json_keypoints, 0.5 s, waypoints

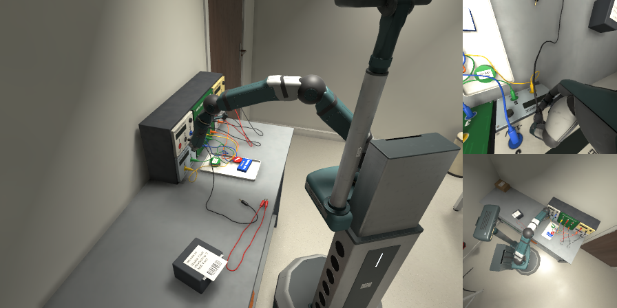R 389 626 181, 75 33 -57, -66 30 -69, 2, tips 17 34 107, 18 58 108, 7 45 62. Base. Camera -669 672 857, 80 -17 -58, -20 -98 0
{"arm": {"points": [298.9, 587.1, 250.1, 396.3, 622.9, 188.8, 381.7, 629.6, 173.6], "thumb": [17.1, 34.2, 106.7], "index": [18.4, 57.6, 107.7], "middle": [6.6, 45.1, 62.5]}, "base": [0.0, 0.0, 0.000]}

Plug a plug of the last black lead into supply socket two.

{"arm": {"points": [302.6, 594.4, 249.9, 399.1, 630.6, 187.8, 385.9, 636.7, 174.0], "thumb": [18.2, 42.2, 102.6], "index": [19.9, 50.1, 103.7], "middle": [6.6, 44.7, 62.7]}}
